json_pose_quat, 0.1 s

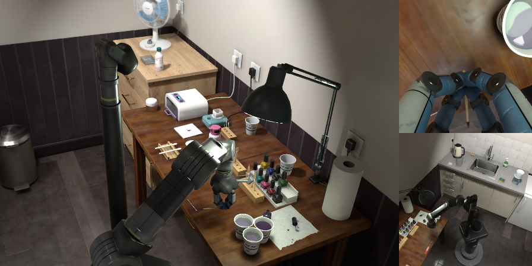R 181 519 79, 8 3 -100, -45 -89 -6, 0, tips 0 -7 146, 6 -1 146, 0 7 146, -7 0 147. Camera 457 -700 1171, -26 81 -53, 94 33 4
{"arm": {"position": [0.181, 0.519, 0.079], "rotation": [0.025, -0.971, 0.235, -0.034], "gripper": 0.000, "thumb": [0.000, -0.007, 0.146], "index": [0.006, -0.001, 0.146], "middle": [0.000, 0.007, 0.146], "ring": [-0.007, 0.000, 0.147]}}

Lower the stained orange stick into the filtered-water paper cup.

{"arm": {"position": [0.222, 0.513, 0.130], "rotation": [0.088, -0.963, 0.224, -0.125], "thumb": [0.000, 0.014, 0.132], "index": [-0.023, 0.000, 0.124], "middle": [0.000, -0.023, 0.124], "ring": [0.023, 0.000, 0.124]}}
